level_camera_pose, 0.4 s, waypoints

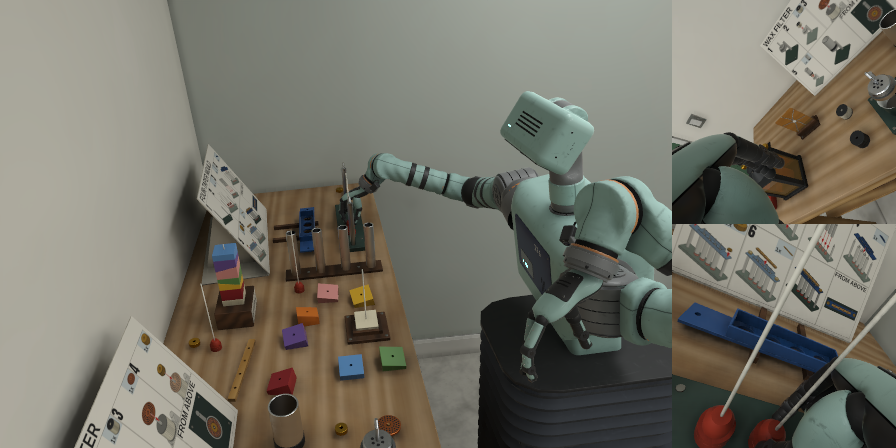R -30 831 1563, -10 96 -26, -94 -1 34, 9, tips 13 23 104, 13 53 105, 6 38 53. L 243 525 570, 10 98 -19, 90 -1 43, 81, tips 13 10 103, 18 -89 104, 3 -90 105. Base. Camera 1748, -4 47 88, 100 9 0
R492708641490596474406499534009t500500500i500500500m500500500 L561631392510598481590499543081t500500500i500500500m500500500 B500500500

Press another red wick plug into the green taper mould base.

R492701641490596474406500533015t500495500i500507500m500500502 L561631393
